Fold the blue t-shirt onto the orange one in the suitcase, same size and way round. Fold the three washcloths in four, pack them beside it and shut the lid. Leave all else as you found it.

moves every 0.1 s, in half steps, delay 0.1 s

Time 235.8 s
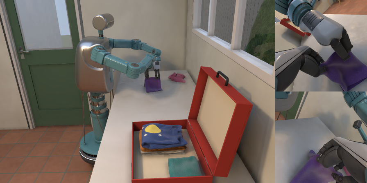C522 R512660717500600500491500600000t516542622i521558625m504555623e488616628 L534660719500600501492499600005t517462623i521442624m504443624e491602798

R498494501500502500500m501494498 L497494500
R496484501 L496484501
R493474501 L496474501
R491468502i499483493 L493468501
R491464502e506476498 L492464499499502498500
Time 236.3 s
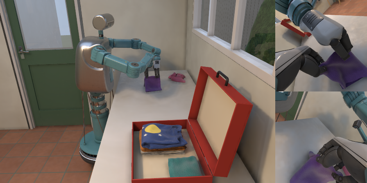C522 R511656717500600500492500600000t516542622i521558625m505555624e488614628 L533657719500600501492499600005t517462623i521442624m504443624e491599799

R491462502500502500500 L490460501
R488460502 L491458502498502501500
R487456503t501519492 L491456502
R488456502 L491456502e500470506
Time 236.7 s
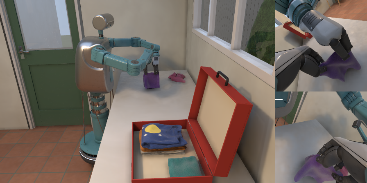C522 R509648718500600500493500600000t517542622i521557625m505555624e489609627 L531648719500600500493500600005t517462623i521442624m504443624e490595801

R488456502500502500500 L488456502500502500500
R488456502 L490456501
R490458503498502501500 L491458502
R490460503 L491462502501502502500
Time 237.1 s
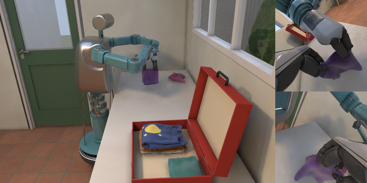C522 R507639718500600500494500600000t517542622i521558625m505555624e490604627 L529639719500600499494501600005t517462623i521442624m504443624e490590803

R490462503 L491462502
R490466501 L493466501
R491470502500502500500 L496470501
R494480502 L496478501
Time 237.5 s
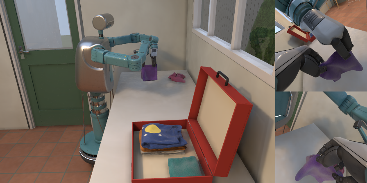C522 R505631718500600500495500600000t517542622i521558625m505555624e491601628 L527631720500600500495500600005t517462623i521442624m504443624e489586803

R496490501 L497490500
hold
R500500500
hold
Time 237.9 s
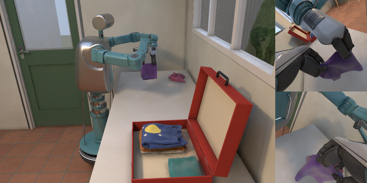C522 R504629719500600500496500600000t517542622i521558625m505555624e491600628 L526629720499600500495500600005t517462623i521442624m504443624e489586803

hold
hold
hold
hold
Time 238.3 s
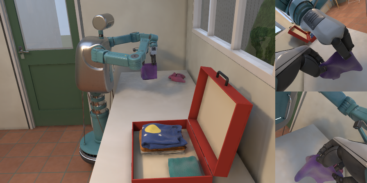C522 R504629719500600500496500600000t517542622i521558625m505555624e491600628 L526629720500600500495500600005t517462623i521442624m504443624e489586803

hold
hold
hold
hold
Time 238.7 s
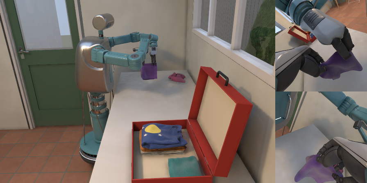C522 R504629719500600500496500600000t517542622i521558625m505555624e491600628 L526629720499600500495500600005t517462623i521442624m504443624e489586803

hold
hold
hold
hold
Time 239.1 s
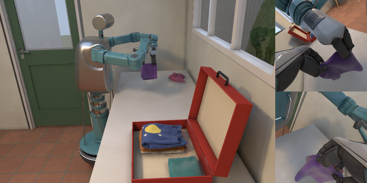C522 R504629719500600500496500600000t517542622i521558625m505555624e491600628 L526629720499600500495500600005t517462623i521442624m504443624e489586803

hold
hold
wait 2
B500497499
B501493498
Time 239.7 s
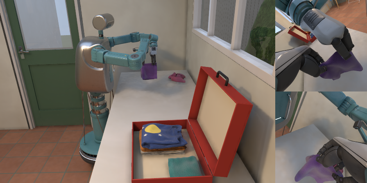C522 R504629719500600500496500600000t517542622i521558625m505555624e491600628 L526629720500600500495500600005t517462623i521442624m504443624e489586803

B502487497
B503482496
B503477495
B503472494
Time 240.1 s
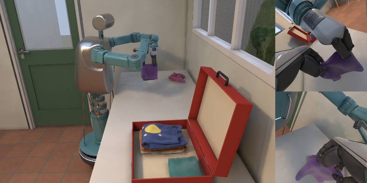C522 R506629711500600500497500600000t517542622i521558625m505555624e491600619 L528629712500600500496500600005t517462623i521442624m504443624e492586794

B504467493
B505463491
B506458490
Rm500493497 B506454489
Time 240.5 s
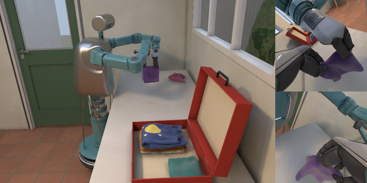C522 R508629697500600500499500600000t517542622i521558625m505555624e491600606 L529629697500600500498500600005t517462623i521442624m504443624e495586781

B506450489
B507447488
Rt502519491 B507443487
B507440486
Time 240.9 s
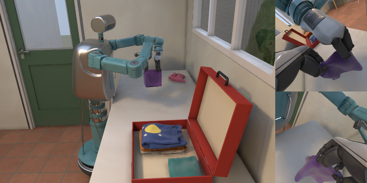C522 R511629668500600500503500600000t516542622i521558625m504555624e491600574 L533629667500600500502500600005t517462623i521442624m504444623e502586749

B508437485
B508435485
B508433485
Li499516494 B509431484
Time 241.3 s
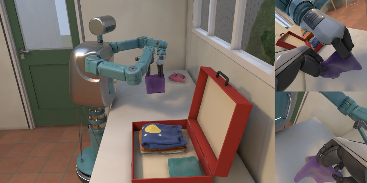C522 R513629635500600500507500600000t516542622i521558625m504555624e489600542 L535629633499600500507500600005t518462623i521442624m504444623e508586716

B509429483
Lm501505498 B509428483
B509427483
Lm501505498 B509427484
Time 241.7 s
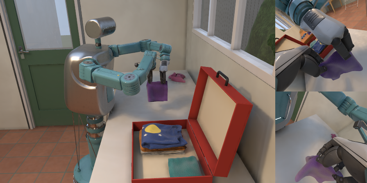C522 R514629597500600500512500599000t516542622i521558625m504555624e484600506 L535629595499600500512500599005t518463623i520442625m504444623e513586679

B509427484
Lt500478491 B509428483
B508429483
B508430484
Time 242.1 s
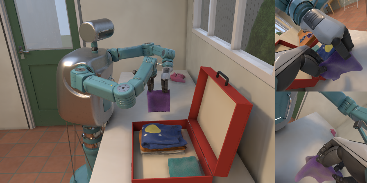C522 R512629564500600500517500599000t516542622i521558625m504555625e480600479 L534629561500600500516500599005t518463623i520442625m505444623e515586650

Li500516494m500506498 B508431484
B509433484
Lt500478491 B508435485
Lt500477490i499517493 B508438486
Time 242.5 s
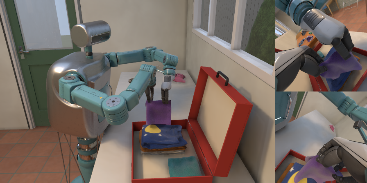C522 R509629524500600500522500598000t516542622i521558625m504555625e471600437 L530629519500600500522500598005t519463623i521442625m504444624e517586606

B507441487
B507444487
B507447488
B506451488
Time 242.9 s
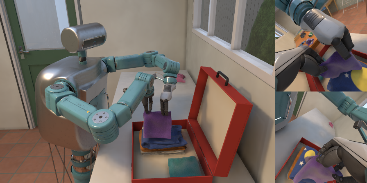C522 R505629498500600500526500597000t516542622i521558625m504555625e466600416 L527629492500600500525500597004t519463623i521442625m504445624e516586583

B506455489
B505460491
B505464492
B504469493
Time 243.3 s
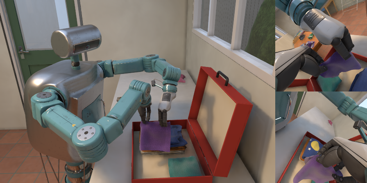C522 R501629472500600500529500596000t516542622i521558625m504555625e458600390 L522629466500600500529500596004t519463623i521442625m504445624e515586555

B503474494
B503479495
B503483496
B502488497
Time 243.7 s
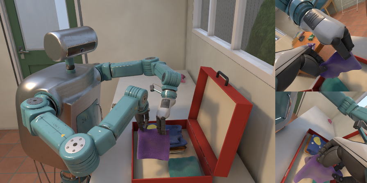C522 R499629461500600500531500595000t516542622i521558625m504555625e455600381 L520629454500600500530500595004t519463623i521442625m504445624e514586545

B501494499
hold
hold
hold
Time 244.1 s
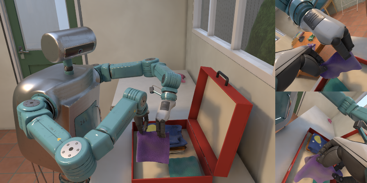C522 R498629457500600500531500595000t516542622i521558625m504555625e454600377 L519629450500600500531500595004t519463623i521442625m504445624e514586542

hold
hold
hold
hold
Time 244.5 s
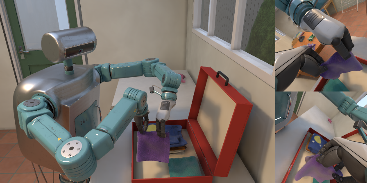C522 R498629457500600500531500595000t516542622i521558625m504555625e454600377 L519629450500600500531500595004t519463623i521442625m504445624e514586542

hold
hold
hold
hold
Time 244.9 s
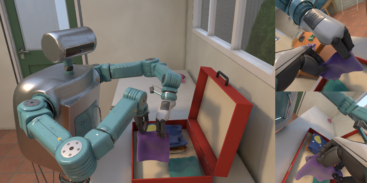C522 R498629457500600500531500595000t516542622i521558625m504555625e454600377 L519629450500600500531500595004t519463623i521442625m504445624e514586542

hold
hold
hold
hold
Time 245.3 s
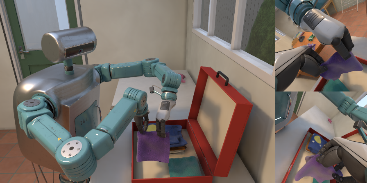C522 R498629457500600500531500595000t516542622i521558625m504555625e454600377 L519629450500600500531500595004t519463623i521442625m504445624e514586542

hold
hold
hold
hold
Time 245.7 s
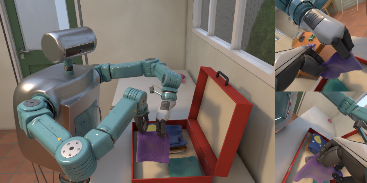C522 R498629457500600500531500595000t516542622i521558625m504555625e454600377 L519629450500600500531500595004t519463623i521442625m504445624e514586542

hold
hold
hold
hold
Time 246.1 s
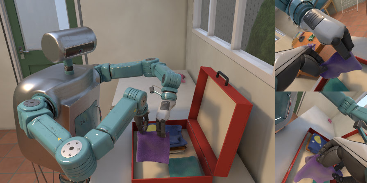C522 R498629457500600500531500595000t516542622i521558625m504555625e454600377 L519629450500600500531500595004t519463623i521442625m504445624e514586542

hold
hold
hold
hold
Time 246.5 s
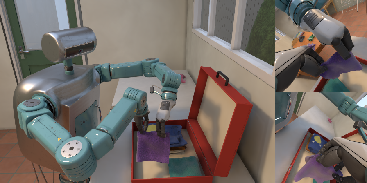C522 R498629457500600500531500595000t516542622i521558625m504555625e454600377 L519629450500600500531500595004t519463623i521442625m504445624e514586542

hold
hold
hold
hold
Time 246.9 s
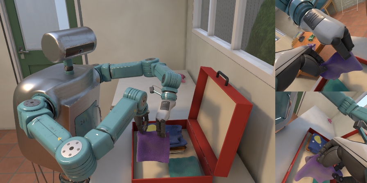C522 R498629457500600500531500595000t516542622i521558625m504555625e454600377 L519629450500600500531500595004t519463623i521442625m504445624e514586542

hold
hold
hold
hold
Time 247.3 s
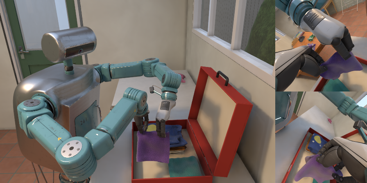C522 R498629457500600500531500595000t516542622i521558625m504555625e454600377 L519629450500600500531500595004t519463623i521442625m504445624e514586542

R499500480498498501500 L499500483498496501500
R496500459496494501500 L500500466497494500500
R494500447496492501500 L499500456497492500500
R494500447496492501500 L499500456497490500500
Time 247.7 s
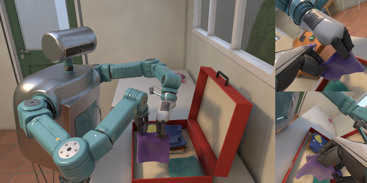C522 R498629452499600498528502596000t516542622i521558625m504555625e451600374 L519629446499600499528501596004t519463623i521442625m504445624e514586537

R494502447494492500500 L499502456497490500500
R496502446493492501500 L499502456496490501500
R494502444494490502500 L499502456494490500500
R496502446494490502500 L499502456494488500500
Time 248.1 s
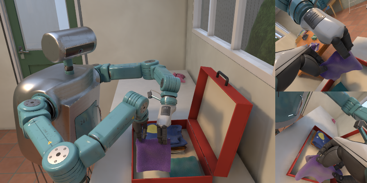C522 R497629440499600494523506597000t516542622i521558625m504555625e446600371 L519630436499600497521503598004t519463623i521442625m504445624e512586530

R496502449493490501500 L499502459494488500500e492492470
R497504450493490501500 L500502460496488501500
R497504453493490501500 L499502462494488500500m500506497
R496506456491490502500 L500506463494488500500
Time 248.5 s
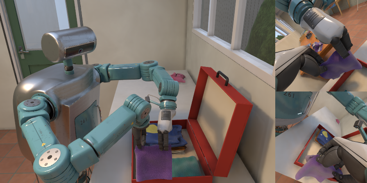C522 R496630430499600490516510598000t516542622i521558625m504555625e443600369 L518630428499600494514506599004t518463623i521442625m504445624e511585525

R497506460491488502500 L500506469494486500500
R498506467491488502500 L501506473496486501500
R498508473491488502500 L502506477494488500500
R499512477491488502500 L500510482496490498500
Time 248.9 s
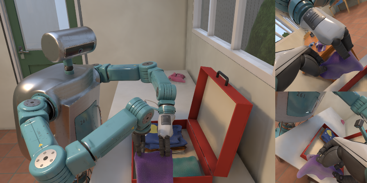C522 R496631421499599484506516599000t516542622i521558625m504555625e441599368 L518631421499599490503510599004t518463623i521442625m504445624e509586520

R499526483492490499500e499500498 L501526486497494500500
R500542487492492499500i499482493e496506498 L502542487497498500500
R499554490493494501500 L502554490497500500500
R500558494493498501500t501520491 L502556493496500498500
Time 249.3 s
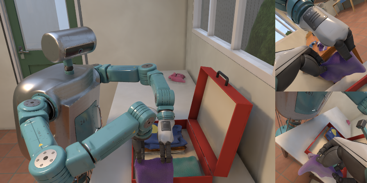C522 R496638417500598479499521598000t517542622i523557625m504555624e441601367 L518638417500599488499512599004t518462623i521442625m504444624e509590518

R500552500493500501500 L501554502497500500500
R499542508494500500500 L502542509497500500500e505518509
R498532523494500500500t501521491 L501532523
R497528537 L501526536497500500500
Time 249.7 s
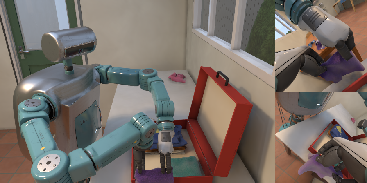C522 R496647417500597475499525597000t517542623i524557626m504555624e441604368 L518647417500599486499514599004t518462623i521442625m504444624e509594518

R499524551497502500500m500493497 L500524550
R500522558497502500500 L501524557
R498522562496500501500 L501522562498500501500
R498522562496500501500e533506527 L502522564e512498563
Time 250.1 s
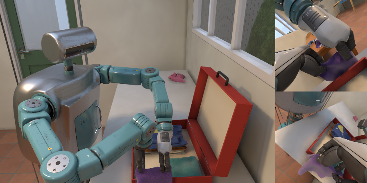C522 R496652427500596472499528596000t517542623i524557626m504555625e447607373 L518652427500599484499516599004t518462623i521442625m504444624e513596531

R498524562497500500500 L499522561497500500500
R498524557497500500500i496482492 L500522555
R498526549 L500526550
R498528547499500498500 L501528547
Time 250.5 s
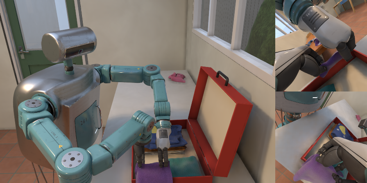C522 R496657439500595469498531595000t516542623i522557626m504555625e453609378 L518657439500598482499518598004t518462623i521442625m504444624e514596542

R499528545 L502528546
R498528544 L501528544
R497528542 L499528543
R498528541 L501528541
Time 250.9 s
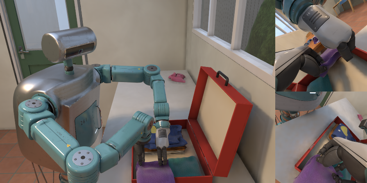C522 R496663448500595469499531595000t516542623i520557626m504554625e457613384 L518663448500598482499518598004t518463623i521442625m504444624e514599549

R500528540 L501528538
R498528538 L501528538e496504529
R497526537 L500526537
R497524537 L501522536
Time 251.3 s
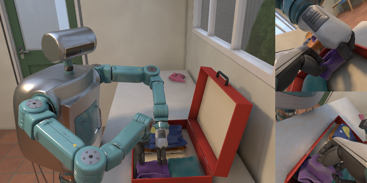C522 R496668454500595469498531595000t516542623i520557626m504554625e459616388 L518668455500598482499518598004t518462623i521442625m504444624e514601554

R499524535 L501524536
R499524535 L500522534
R497522534 L500522531
R498520531 L500520531
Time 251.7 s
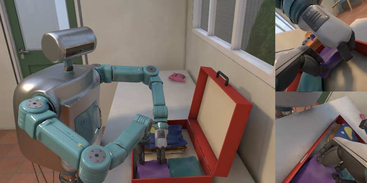C522 R495673461500595469498531595000t516542623i520557626m504554625e462619393 L518673462500598482499518598004t518462623i521442625m504444624e513603560

R498520528 L502520530
R498520528 L501520528
R498518528 L501518526
R498516525 L501516523
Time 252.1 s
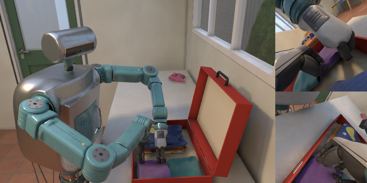C522 R495677468500595469498531595000t516542623i520557626m504554625e464622399 L518678468500598482499518598004t518463623i521442625m504444624e511605565

R497510515 L501510517
hold
R498502504
hold
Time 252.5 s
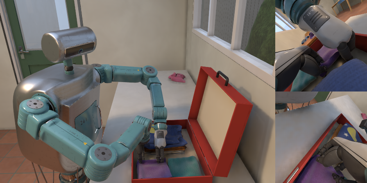C522 R495679470501595469499531595000t516542623i520557626m504554625e464622400 L518679470500598482499518598005t518463623i521442625m504444624e511605567

hold
R497498503503502500500t502518492i499483493 L501500502503500500500t500479492i499515495m501505498
R498498501506502500500t501509497i500490497m500498499 L501500502504500499500t499489496i500508497m500501499
R498496501506500500500t500495501i501501499m500505500 L500498500506500500500t498501500i500499500m500496501
R498496501506500500500t500493502i501501500m500504501 L500496500506500500500t498504500i500497500m500495501
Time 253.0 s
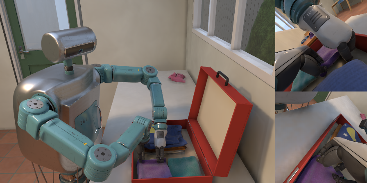C522 R495679470500595470499530595000t515542623i520557626m504555625e463623399 L518679470500599483499517599005t517463624i521442625m504444624e511605566

R498496501507500499500t500487501i500506499m501509500 L502496499t497507500i500494500m500493501
R500496500507500499500t500492501i500503500m500503500e497496490 L500496497504500499500t497504500i500496500
R502496499506500500500t500489500i500507500m500506500 L499496498t498507500i500494500m500495500
R502494499506500500500t500497500i500502500m500502500 L499496498503500500500t500503500i500496500
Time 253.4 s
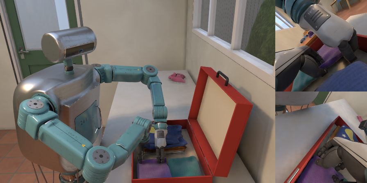C522 R495678470501597475499525597016t515531624i521562625m504562625e462622397 L518678470501599487499513599019t515470624i521436625m504436625e511604565

R500496500506500500500t500496500i500506500m500505500 L499496498504500502500t501504500i500496500m500496500
R499492498507502499500t500499500i500503500m500503500 L500492497506500500500
R500470494510504499500t500497500i500504500m500504500 L502480499504498499500
R502446490513508500500t500498500 L502464499504496499500t500502500i500499500m500498500
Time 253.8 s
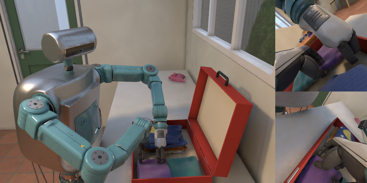C522 R495676470500598480500520598025t515527624i521567625m504567625e461622395 L518676470500599490499510599027t515474624i521432625m504432625e512602564

R502434487514510501500t500498500i500502500m500502500 L501454502506494500500t500501500e503466503
R503434485516512500500t500498500i500502500m500502500 L503452503506494500500t500502500i500499500e503460500
R503440482513518500500 L504452505507494502500i500499500m500499500e501464502
R503450482510522499500t500498500 L505454506507492502500i500499500m500499500
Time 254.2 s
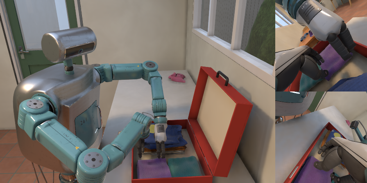C522 R496664468500599489506511599030t515525624i521569625m504569625e459620390 L518668470501600493495507600030t515475624i521431625m504431625e512596564

R504458480504526499500i500501500 L505456506506488500500i500499500
R505460478502528499500i500501500m500501500 L506458508503484500500t500501500i500499500m500499500
R505460475502532499500 L508460509501480502500i500499500
R504460473502534499500t500499500i500501500m500501500 L508460512500478500500t500501500i500499500m500499500
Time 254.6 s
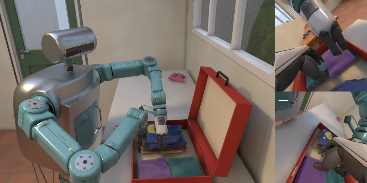C522 R496654463499600494527506596033t515523624i521571625m504571625e455615382 L520658472500600497485503599032t515477624i521430625m504430625e512590567

R504462471502534499500 L507458515500478500500
R504462468502534499500t500499500i500501500m500501500 L507458518502476499500t500501500i500499500m500499500
R505464466502536499500 L508460519503476500500
R506466464502536499500t500499500i500501500m500501500 L510460521501476502500t500502500i500499500m500499500e490472516
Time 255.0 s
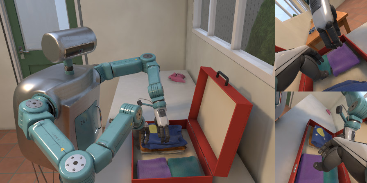C522 R497645457499600495550505586034t515522624i521572625m504572625e451611377 L521649475501600498468503595034t515477624i521429625m504429625e510585571

R506468461502536499500 L510462523501476502500i500499500
R506470458502536499500t501498500i500501500m500501500 L509464526501476502500i500499500m500499500
R506474458502536499500 L511466528500476500500i500499500
R506476458502534499500i500501500m500501500 L512468529500476500500t500501500i500499500m500499500
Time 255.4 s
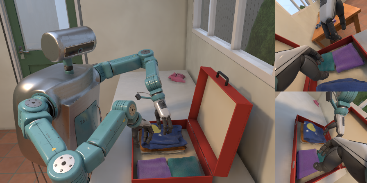C522 R498639450499600497569503572036t515522624i521573625m504572625e447608373 L523642480500600498454502589036t515479624i521428625m504428625e508581574

R506478455500534500500t500499500 L512472529503478500500
R506480455500534500500i500501500m500501500 L510476531503478500500i500499500m500499500
R506484455502532499500 L512478532501478502500
R505488456502530499500t500499500i500501500m500501500e477486483 L512482532501478502500t500501501i500499500m500499500
